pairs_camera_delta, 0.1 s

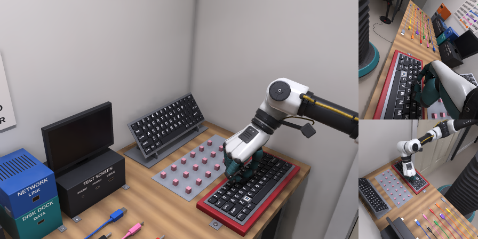R 149 148 807, -6 86 50, -86 21 -46, 5, tips 18 32 107, 18 59 109, 7 44 66, -10 42 59, -22 41 54. Base. Camera 1360, 5 -87 -49

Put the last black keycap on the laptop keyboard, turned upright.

position x=+7 y=+19 z=-23 rotation rx=-0.1 ry=-8.7 rz=-5.0 grip=-5 thumb thumb_x=+0 thumb_y=+3 thumb_z=-2 index index_x=+1 index_y=-5 index_z=-2 middle middle_x=+0 middle_y=+0 middle_z=+0 ring ring_x=+0 ring_y=+0 ring_z=+1 little little_x=+0 little_y=+0 little_z=+1 | base forward=+0 left=+0 turn_left=+0.0
